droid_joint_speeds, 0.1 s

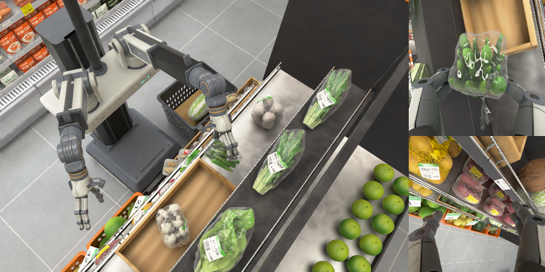R joints 34 117 49 0 -77 20, 527 -494 39, 53 -36 -77, 40 -69 60, 125, tips 0 -72 145, 12 71 147, -12 71 146. L joints -13 118 252 13 -77 -7, 770 -58 154, 58 -37 -73, -70 23 -68, 68, tips 0 48 145, 12 -37 146, -12 -37 146. Torso joints 715. Camera 965 -473 1196, -25 36 -90, 77 63 3

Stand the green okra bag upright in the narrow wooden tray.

[0.00, 0.00, 0.000, 0.00, 0.00, 0.00, 0.00, 0.000, 0.000, 0.000, 0.000, 0.000, 0.000, 0.000, 0.000, 0.000, -0.17, 0.03, 0.023, -0.25, 0.05, -0.47, 0.58, 0.000, 0.000, 0.000, 0.000, 0.000, 0.000, 0.000, 0.000, 0.000, 0.000]
